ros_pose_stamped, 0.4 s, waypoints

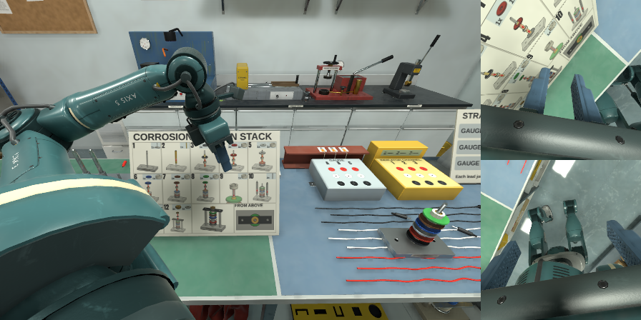R 335 -110 449, 0 0 -100, 0 -100 0, 110. L 337 352 242, 24 -9 -97, -34 -94 0, 28. Base. Head 44 34. Camera 93 61 501, 60 57 -56, 69 -72 0
right_pose: {position: {x: 0.3349, y: -0.1105, z: 0.4494}, orientation: {x: -1.000, y: 0.000, z: 0.000, w: 0.001}}
right_gripper: {position: 0.1100}
left_pose: {position: {x: 0.3369, y: 0.3516, z: 0.2418}, orientation: {x: 0.977, y: -0.173, z: 0.126, w: 0.022}}
left_gripper: {position: 0.0285}
base: {forward: 0.0000, left: 0.0000, turn_left: 0.000}
head: {pan: 0.766, tilt: 0.595}

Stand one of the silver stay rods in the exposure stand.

right_pose: {position: {x: 0.3350, y: -0.1105, z: 0.4494}, orientation: {x: -1.000, y: 0.000, z: 0.000, w: 0.000}}
left_pose: {position: {x: 0.2387, y: 0.4708, z: 0.2414}, orientation: {x: 0.992, y: -0.086, z: 0.090, w: 0.008}}
base: {forward: -0.0001, left: 0.0001, turn_left: 0.000}
